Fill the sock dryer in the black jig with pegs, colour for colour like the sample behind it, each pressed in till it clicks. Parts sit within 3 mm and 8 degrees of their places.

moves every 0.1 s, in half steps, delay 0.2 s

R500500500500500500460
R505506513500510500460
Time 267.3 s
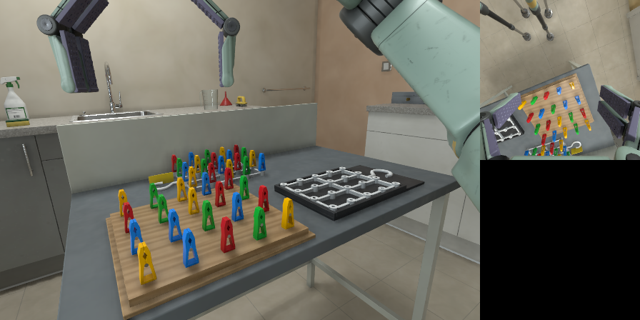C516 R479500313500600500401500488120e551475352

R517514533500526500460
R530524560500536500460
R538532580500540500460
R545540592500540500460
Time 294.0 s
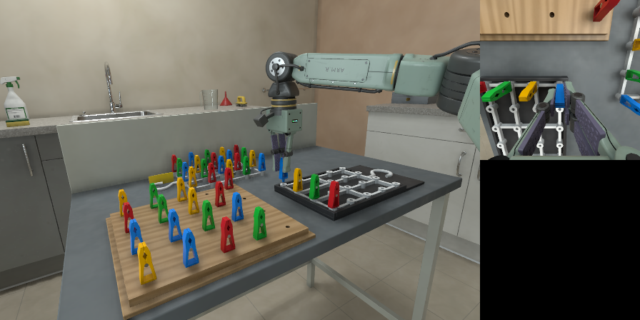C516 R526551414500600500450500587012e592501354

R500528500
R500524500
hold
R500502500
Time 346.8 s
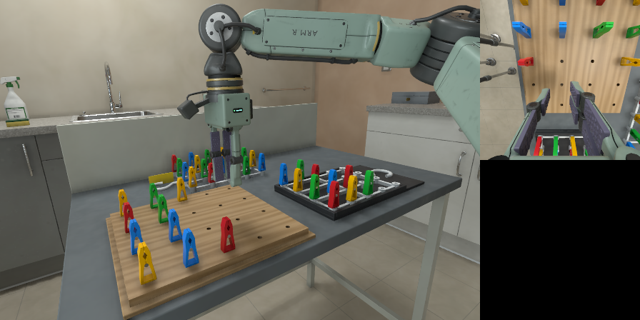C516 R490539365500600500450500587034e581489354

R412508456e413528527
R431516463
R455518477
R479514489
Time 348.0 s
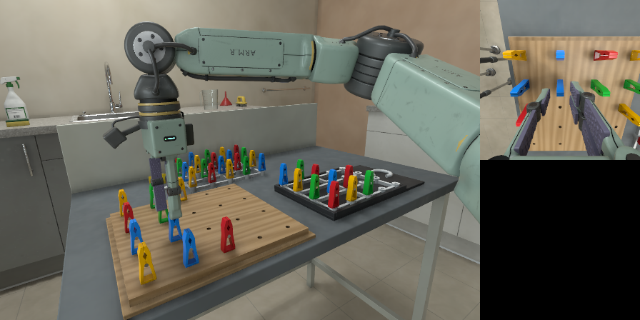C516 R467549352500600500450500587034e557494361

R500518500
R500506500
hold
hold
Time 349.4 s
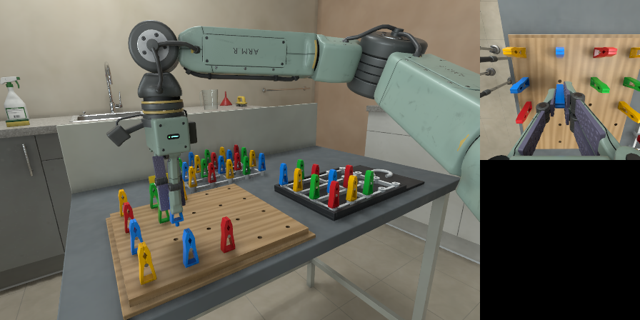C516 R469544354500600500450500587012e558494361

R584466560
R587484561
R591494563
R591498563
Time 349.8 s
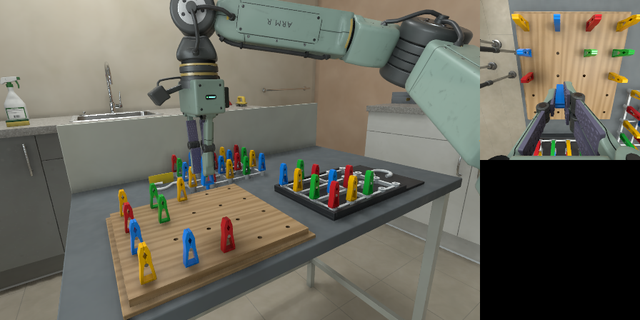C516 R484533364499600500450500587012e570490358

R594502566
R592502566
R591500563
R591500563
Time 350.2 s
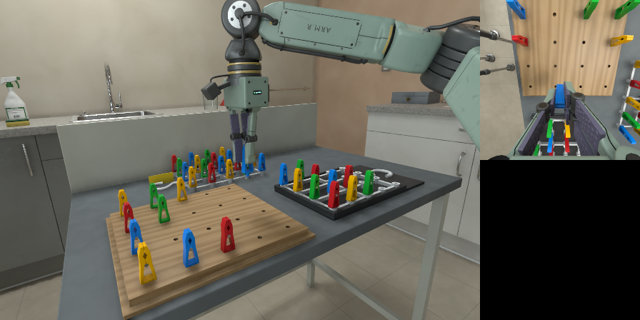C516 R503532378499600500450500587012e586494354

R593500564e548488468
R592500566e541482467
R591498563
R590502565
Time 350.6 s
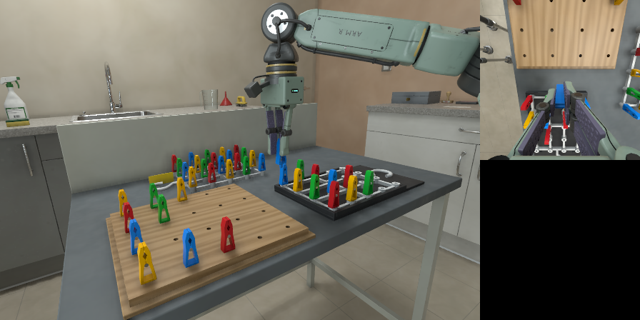C516 R523532391500600499450500587012e597495349

R589504562
R591506563
R589516562
R582532559
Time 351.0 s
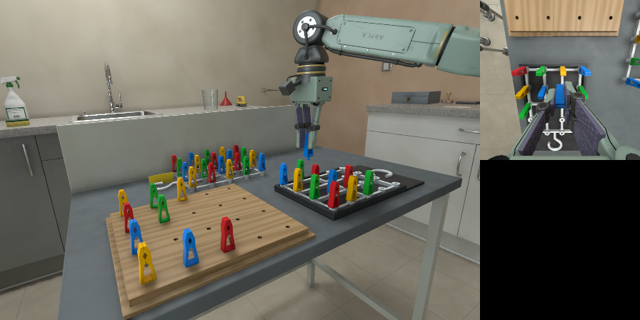C516 R542533405499600499450500587012e604496345

R564560545
R539576527
R519570512
R505548504
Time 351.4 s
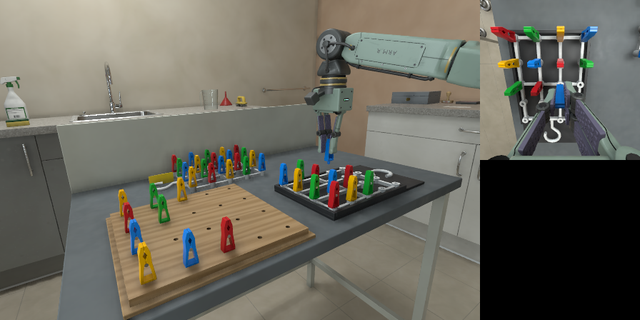C516 R558542415499600499450500587012e607501344

R497524501
hold
R500500500
hold
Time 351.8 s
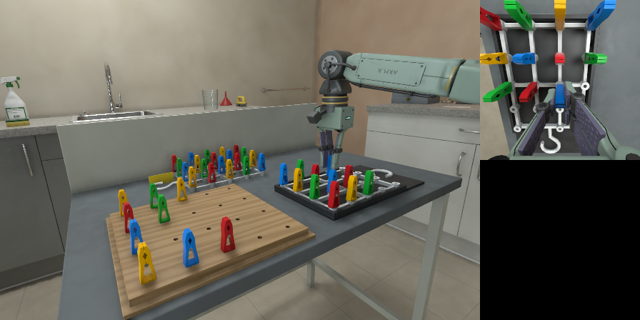C516 R559551417500600500450500587012e609507344

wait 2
R500506500
R500514500
R500524500
R500528500
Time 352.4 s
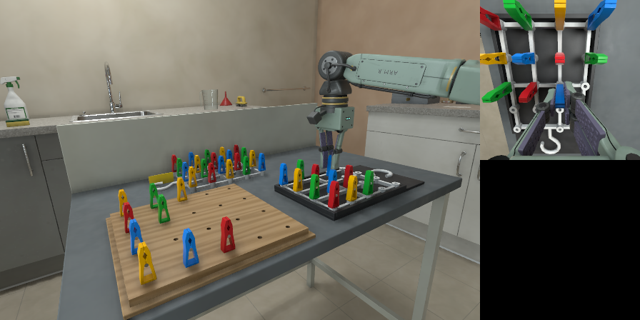C516 R559551417500600500450500587012e609507344

R500524500
R500518500
R500504500
R500494500
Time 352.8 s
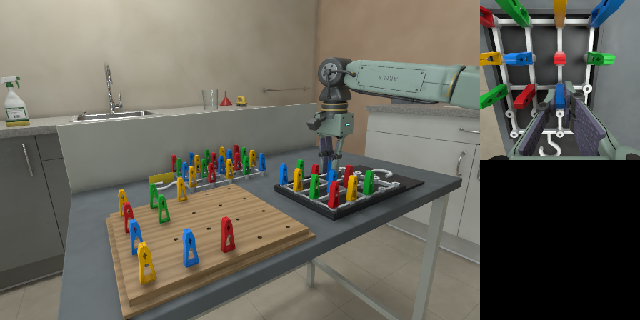C516 R559555417500600500450500587012e610509343

R500492500
hold
hold
hold
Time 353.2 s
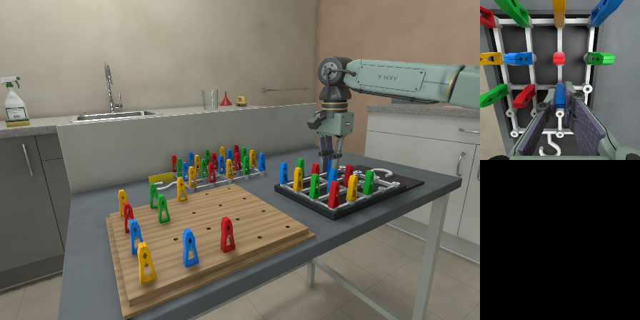C516 R559554417500600500450500587012e610508343

R500500500
R500504500500500500522
hold
hold
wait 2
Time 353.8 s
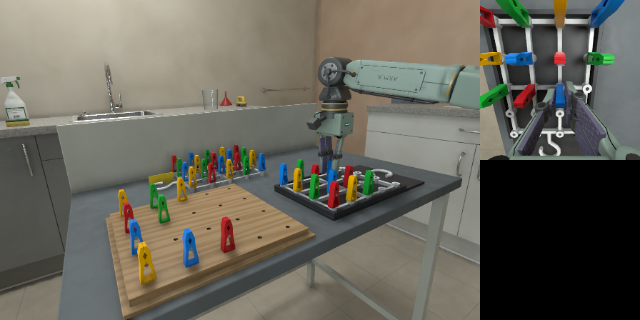C516 R559554417500600500450500587018e610508343

hold
hold
hold
R500478500
R496454498
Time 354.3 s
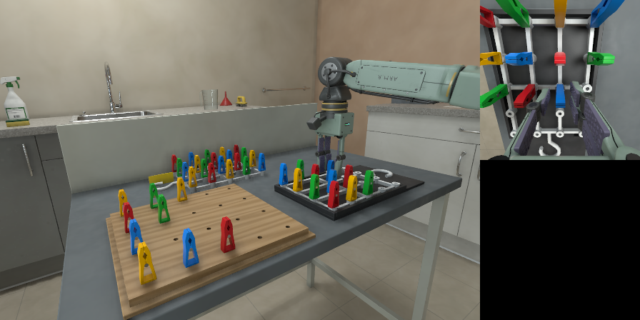C516 R559554417500600500450500587034e610508343

R474436494
R451434489
R422448484
R409472480
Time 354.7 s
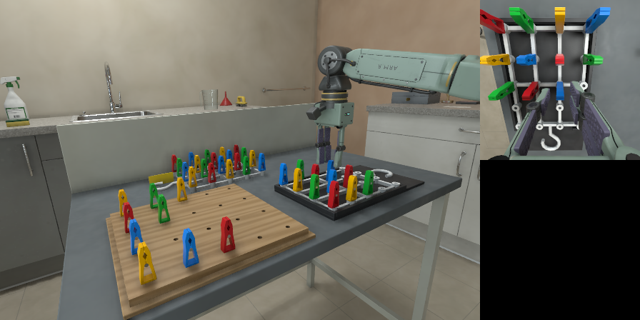C516 R557546416500600500450500587034e608504344

R395488477
R397498477
R397500477
R399500478
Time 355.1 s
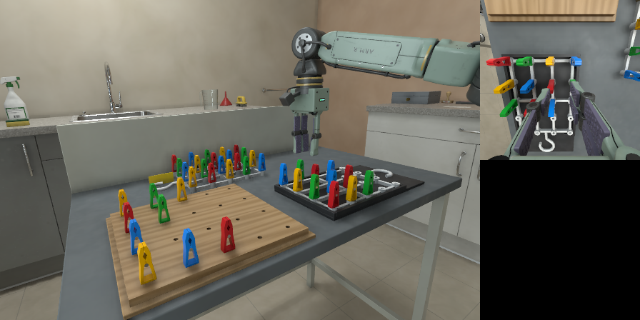C516 R539539412500600500450500587034e599499349

R395500477
R395500477
R397500477
R394500479
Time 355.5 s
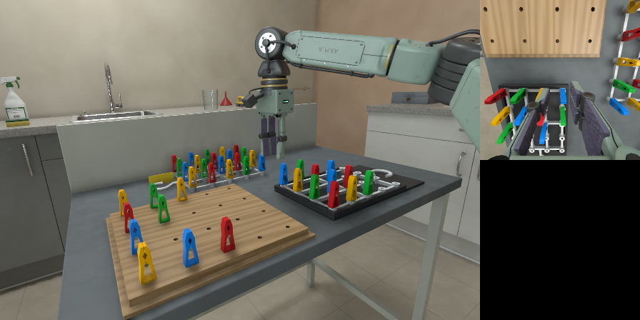C516 R517539407500600500450500587034e587498355

R394500479
R395500477
R397500477
R399502478
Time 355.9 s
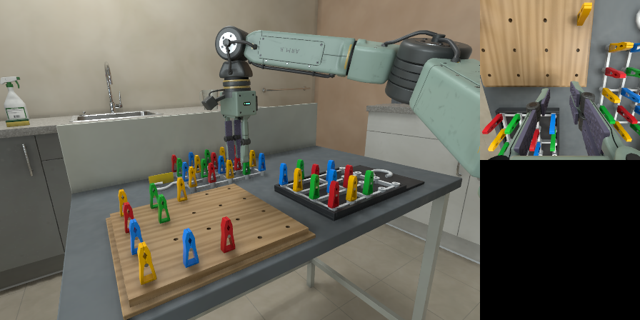C516 R494539403500600500450500587034e572496360

R399504478
R405508479
R427514483
R451520489
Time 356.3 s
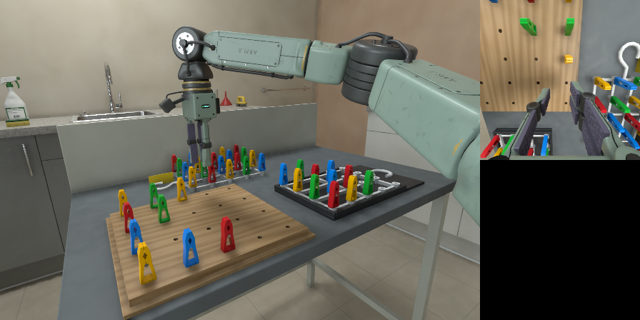C516 R472539398500600500450500587034e553496362

R477514497
hold
R500500500
hold
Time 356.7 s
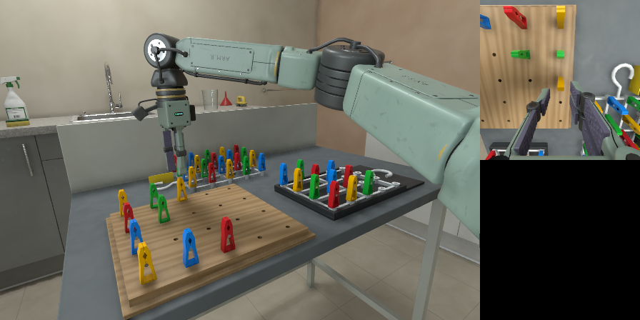C516 R461542395500600500450500587034e543498362

R500504500
R500522500
R500544500
R500556500
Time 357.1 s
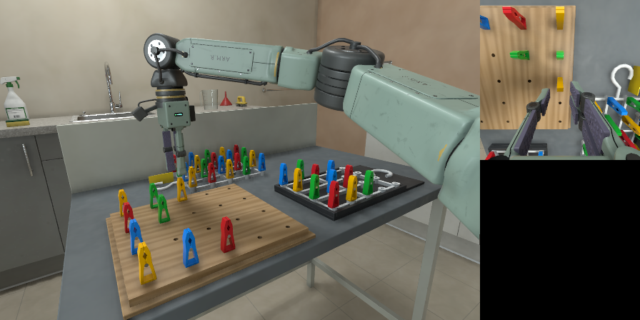C516 R461542395500600500450500587034e543498362

R500556500500500500473
R502538501
R500518500
hold
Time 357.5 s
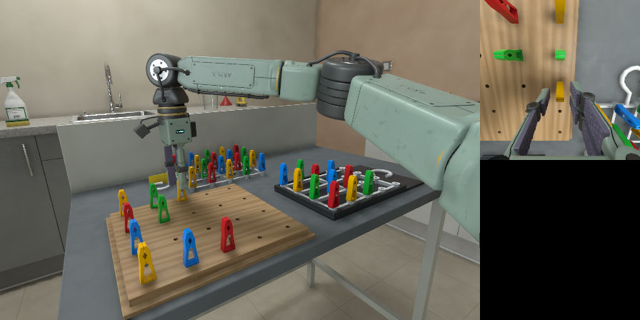C516 R461553395500600500450500587034e545503363

hold
R502500501500500500492
hold
R500500500
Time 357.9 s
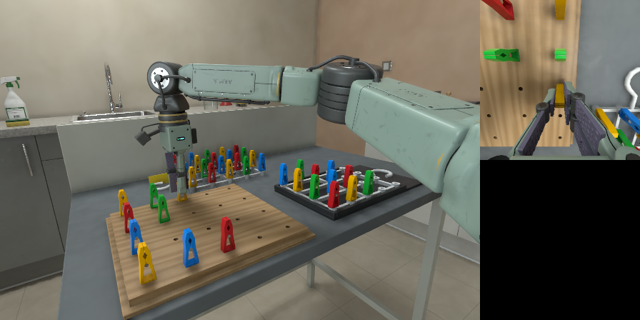C516 R461555395500600500450500587013e545504364

hold
hold
R500478500
R502452501
R515426506
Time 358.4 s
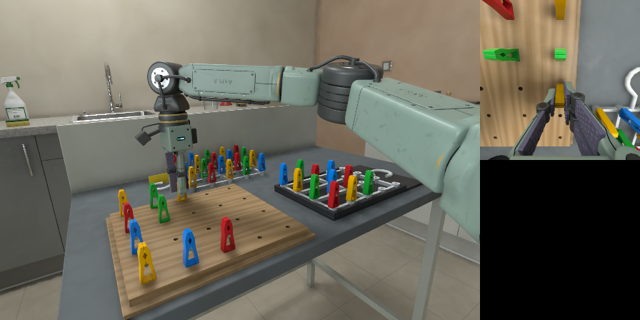C516 R461555395500600500450500587012e545504364

R532412511
R556422521
R577438529
R593464536
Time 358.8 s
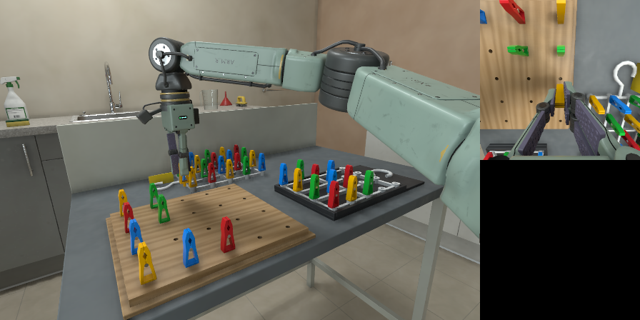C516 R464542396500600500450500587012e546497362

R598482536
R603494538
R602498537
R602502537
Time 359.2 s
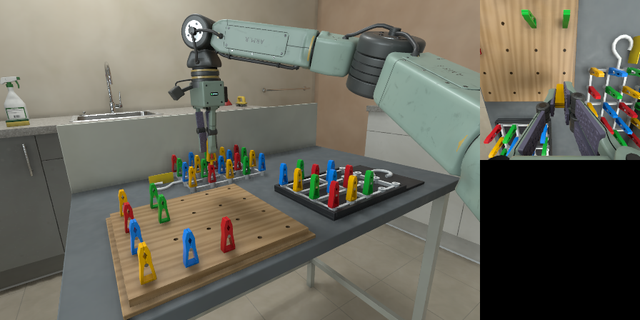C516 R482532403500600500450500587012e559493361

R603500538
R603500538
R602500537
R600500536
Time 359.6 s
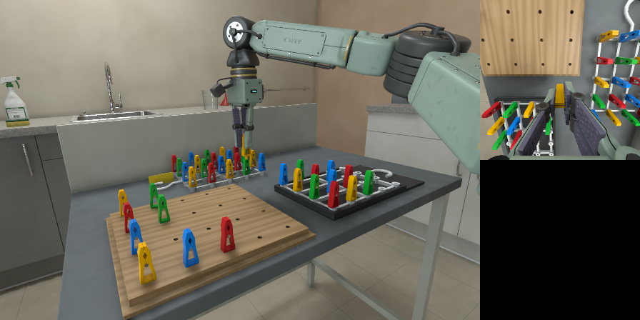C516 R504532411500600500450500587012e574494358

R600500536
R603504538
R602510537
R597520537
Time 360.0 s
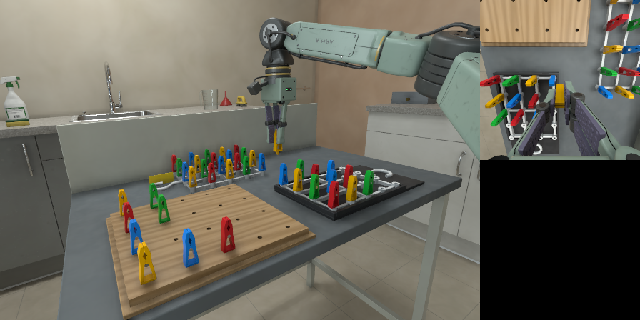C516 R526532419500600500450500587012e585495355

R592532535
R569558526
R541576515
R519570508
